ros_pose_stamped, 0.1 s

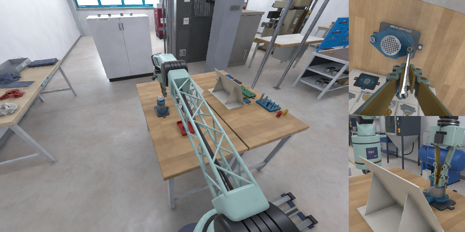R 1137 -103 150, 1 -13 -99, 99 12 -1, 12. Camera 59 182 858, 70 -25 -67, -34 -94 0
pose: {position: {x: 1.1370, y: -0.1035, z: 0.1503}, orientation: {x: 0.663, y: 0.746, z: -0.045, w: 0.046}}
gripper: {position: 0.0123}

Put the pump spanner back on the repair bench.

pose: {position: {x: 1.1370, y: -0.1034, z: 0.1546}, orientation: {x: 0.662, y: 0.746, z: -0.044, w: 0.050}}
gripper: {position: 0.0000}
